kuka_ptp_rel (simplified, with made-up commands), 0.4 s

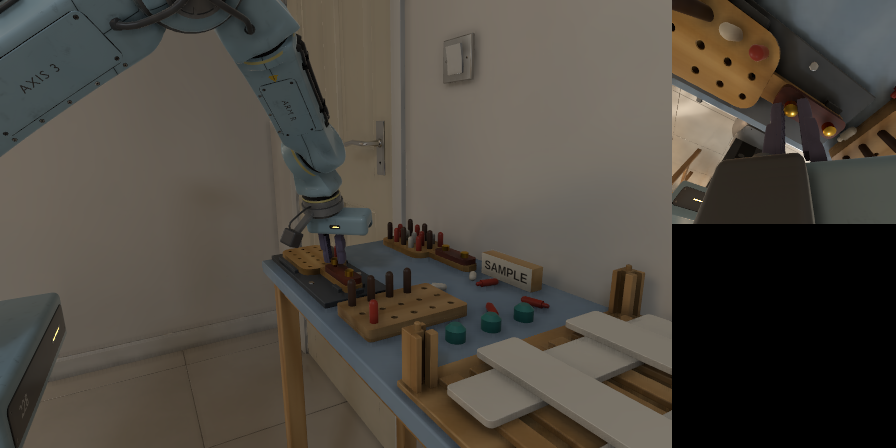R joints 23 55 50 102 -67 42 -3, 613 113 53, 18 18 -97, 72 -69 0, 14. Torso joints 500. Base. Camera 341 -554 278, 38 90 -23, 92 -40 -4

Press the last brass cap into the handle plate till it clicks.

PTP_REL {A1 -0.86, A2 1.47, A3 -1.39, A4 -0.26, A5 -0.59, A6 -1.22, A7 0.90}
GRIP(0.4)
